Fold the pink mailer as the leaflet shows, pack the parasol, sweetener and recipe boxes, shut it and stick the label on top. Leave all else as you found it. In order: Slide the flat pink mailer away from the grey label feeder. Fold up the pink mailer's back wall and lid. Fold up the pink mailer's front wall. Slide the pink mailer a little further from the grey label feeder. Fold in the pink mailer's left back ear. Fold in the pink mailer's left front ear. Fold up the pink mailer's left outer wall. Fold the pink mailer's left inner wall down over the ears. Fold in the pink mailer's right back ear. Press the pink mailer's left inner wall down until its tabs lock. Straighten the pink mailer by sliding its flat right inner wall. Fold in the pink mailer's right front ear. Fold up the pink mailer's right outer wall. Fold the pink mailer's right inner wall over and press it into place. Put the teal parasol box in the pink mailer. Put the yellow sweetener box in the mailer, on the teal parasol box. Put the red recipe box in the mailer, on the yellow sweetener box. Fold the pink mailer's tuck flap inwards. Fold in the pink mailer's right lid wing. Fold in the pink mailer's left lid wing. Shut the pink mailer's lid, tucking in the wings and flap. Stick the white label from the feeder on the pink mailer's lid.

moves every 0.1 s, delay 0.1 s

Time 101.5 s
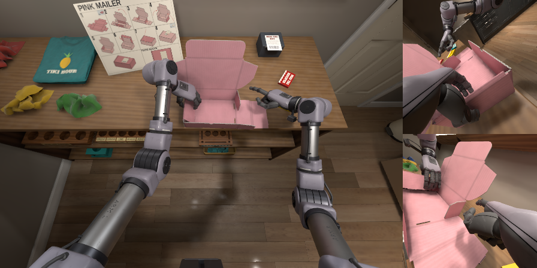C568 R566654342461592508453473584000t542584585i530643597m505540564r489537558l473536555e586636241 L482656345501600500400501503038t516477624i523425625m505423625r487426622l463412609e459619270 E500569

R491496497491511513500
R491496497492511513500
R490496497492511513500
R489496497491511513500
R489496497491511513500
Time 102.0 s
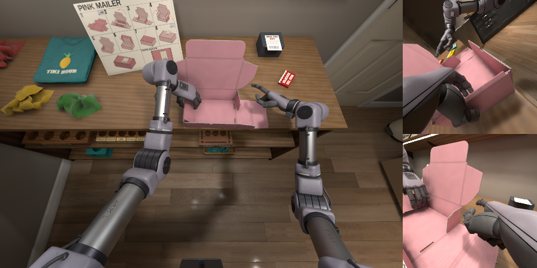C568 R560652341441581504478479595000t542584585i530643597m505540564r489537558l473536555e586638238 L482656345501600500400500503038t516477624i523425625m505423625r487426622l463412609e459619270 E500569

R489496497491511514500
R489496497491511514500
R488496498491510514500
R488495498491510514500
R489496498491509513500
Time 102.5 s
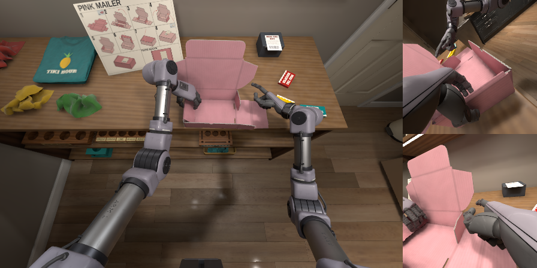C568 R553648340424565505501493600000t542584585i530643597m505540564r489537558l473536555e583641234 L482656345500600500400500503038t516477624i523425625m505423625r487426622l463412609e459619270 E500569

R493498498494506508500
hold
hold
hold
Rt502486516
Rt505477524
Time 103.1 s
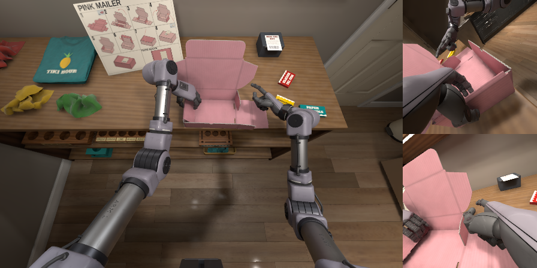C568 R551647339418557507509500600000t542584585i530643597m505540564r489537558l473536555e581642232 L482656345500600500400500503038t516477624i523425625m505423625r487426622l463412609e459619270 E500569

Rt503476523
Rt497474519
Rt494467517
Rt491466514
Rt487464509 Lt500496499i500503500
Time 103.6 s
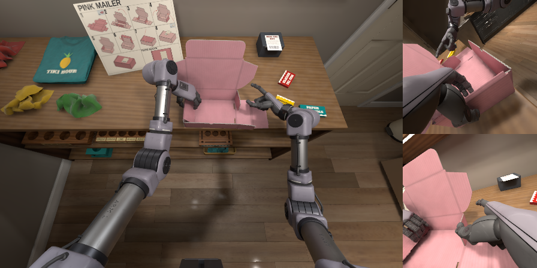C568 R551647339418557507508500600030t542547618i530643597m505540564r489537558l473536555e581642232 L482656345500600500400500503038t516477624i523425625m505423625r487426622l463412609e459619270 E500569

Rt484464503
Rt484464497
Rt488464491
Rt493470489
hold
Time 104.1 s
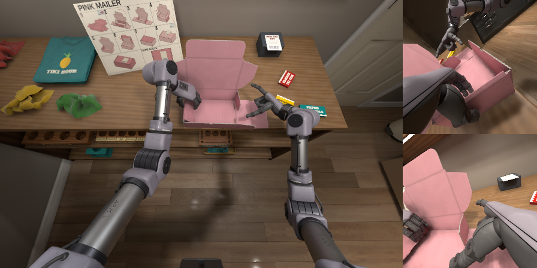C568 R551647339418557507508500600087t521489623i530643597m505540564r489537558l473536555e581642233 L482656345501600500400500503038t515477624i523425625m505423625r487426622l463412609e459619270 E500569

Rt498494497
Rt499496498
hold
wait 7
R495500495499498500500
R491501490497497500500
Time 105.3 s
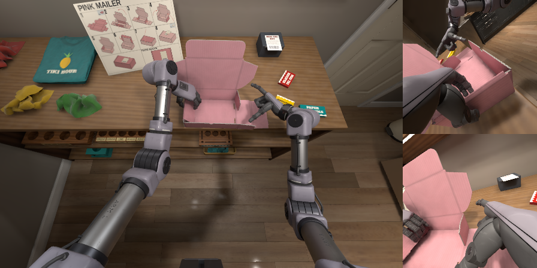C568 R551647339418557507508500600096t517472616i530643597m505540564r489537558l473536555e581642232 L482656345501600500400501503038t515477624i523425625m505423625r487426622l463412609e459619270 E500569

R488504487495494501500
R489506487494493501500
R493505492496495500500
R497502496498498500500
hold
